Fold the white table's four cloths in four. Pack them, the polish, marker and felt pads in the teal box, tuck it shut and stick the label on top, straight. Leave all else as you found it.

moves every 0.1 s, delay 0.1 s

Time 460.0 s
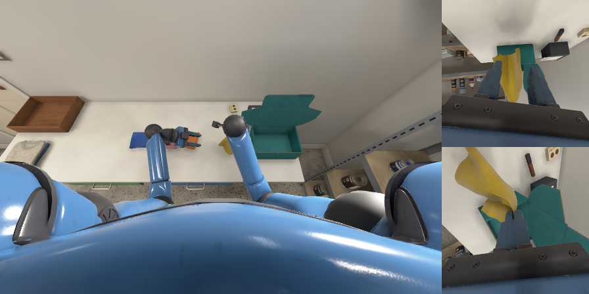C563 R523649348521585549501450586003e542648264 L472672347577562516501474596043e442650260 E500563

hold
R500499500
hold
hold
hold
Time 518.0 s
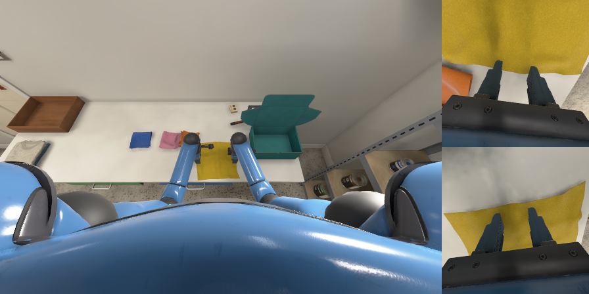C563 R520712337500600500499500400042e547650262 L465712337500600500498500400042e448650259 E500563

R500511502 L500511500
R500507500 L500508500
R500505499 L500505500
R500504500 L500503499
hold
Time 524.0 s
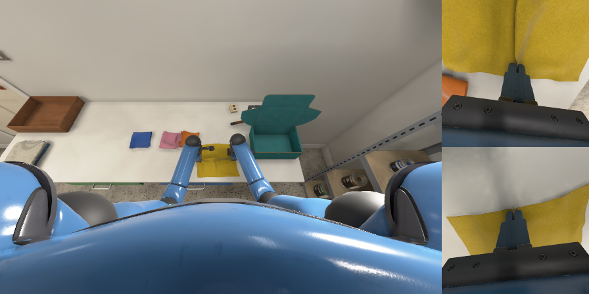C563 R520715338500600500499500400002e547649262 L466715336500600500497500400002e448650258 E500563

R501484499 L500484501
R500480501 L500480503501500500500
R500476505501500500500 L500476506502500500500
R501472508502500500500 L501472510502500500500
R501470509503500500500 L502470513502500500500
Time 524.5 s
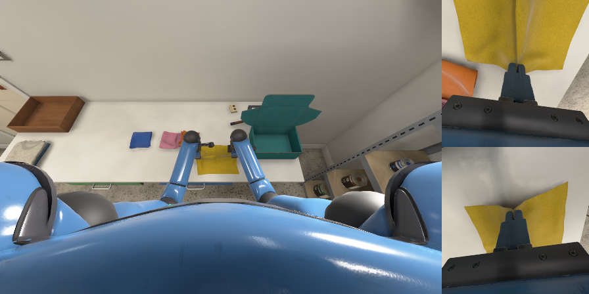C563 R520705339500600501499501400002e547649263 L466705338500600502497502400002e448650259 E500563

R501470511 L502470515502500500500
R502472513502500500500 L502472516502500500500
R502476516502500500500 L502476518502500500500
R502479519503500500500 L502479520502500500500
R502481522 L503481522502500500500
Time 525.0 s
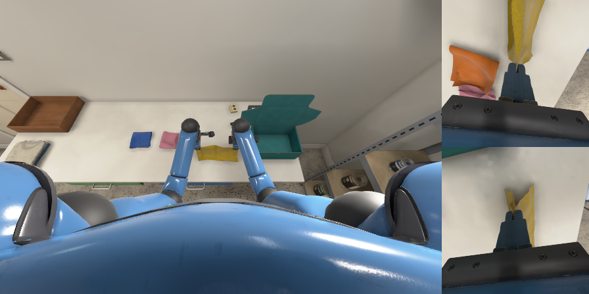C563 R521690346500600506499506400002e545648268 L467689346500600506497506400002e449649267 E500563

R502482523502500500500 L503483523502500500500
R502486522503500500500 L502486521503500500500
R502492519 L502491518
R501496513 L501496513
R500499509 L500499510
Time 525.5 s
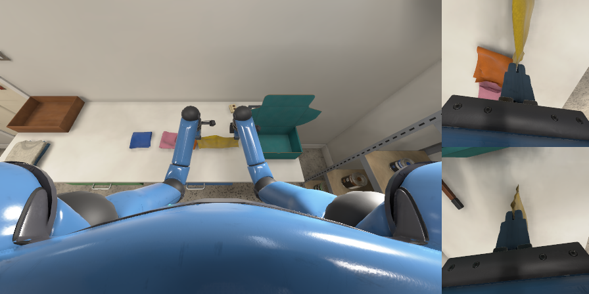C563 R522681357500600510499510400002e543645277 L468681358500600510497510401002e452646277 E500563

R500503507 L500502507
R500504505499500500500 L500504505499500500500
R499503502 L500504502
hold
hold
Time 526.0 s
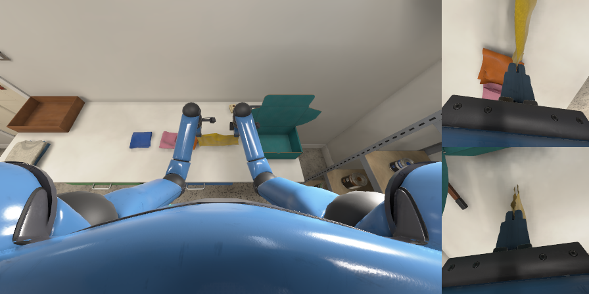C563 R522683361500600509499509400002e543643281 L468683361500600509497509400002e452644280 E500563

hold
hold
hold
hold
hold
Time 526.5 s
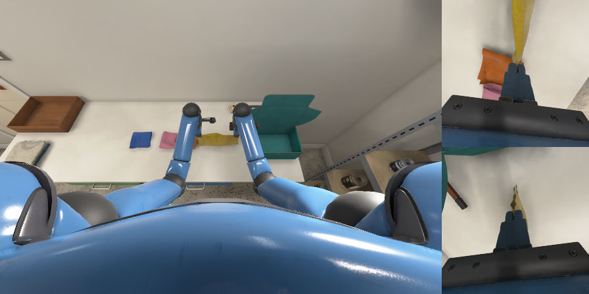C563 R522683361500600509499509400002e543643281 L468683361500600509497509400002e452644281 E500563

hold
hold
hold
hold
hold
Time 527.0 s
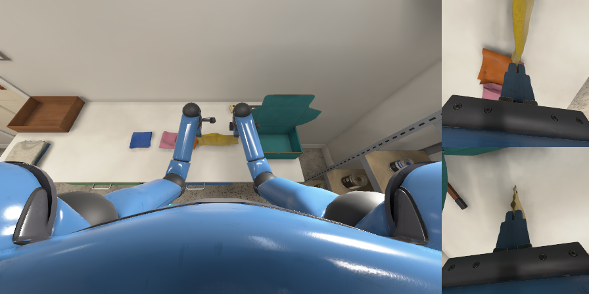C563 R522683361500600509499509400002e543643281 L468683361500600509497509400002e452644280 E500563

hold
R500504499 L500503499
R500508498 L500507498499500500500
R500510497499500500500 L500510497
R500510497 L500510496
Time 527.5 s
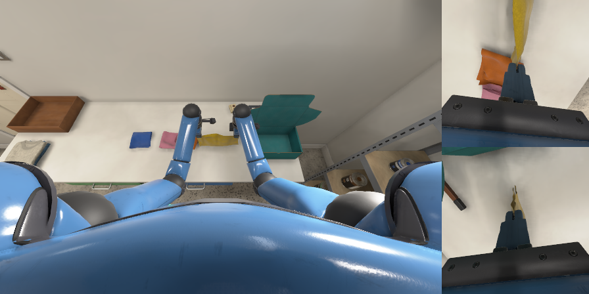C563 R522684360500600508499508400002e543644280 L468684361500600508497508400002e452644280 E500563

R500510496 L500511495
R500511494 L500511494
R500512492502500500500 L500512492502500500500
R500512490505500500500 L500513490505500500500
R500513486507500500500 L500513486507500500500
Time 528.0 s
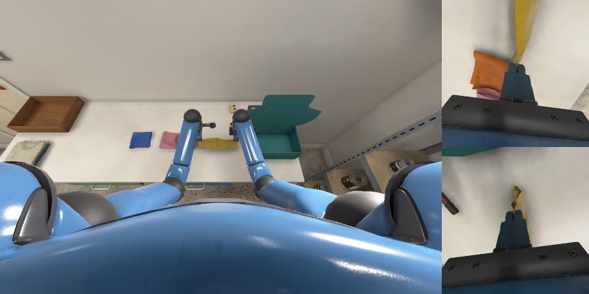C563 R522691357500600509499509400002e544645276 L468691358500600509497509400002e451646276 E500563

R500514482507500500500 L500513483507500499500
R500514480507500500500 L500514480507500499500
R500514479507500500500 L499515479507500500500
R500515479507500500500 L499515479507500500500
R500516479507500500500 L500515479507500500500
